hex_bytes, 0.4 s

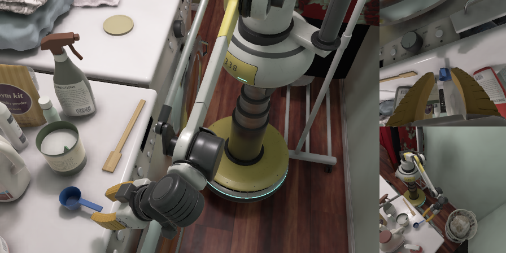R -194 769 347, -65 71 27, -39 0 -92, 41. Camera 1812, 0 80 60, 100 0 0

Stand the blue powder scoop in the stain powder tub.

8427F999E800800800A3B
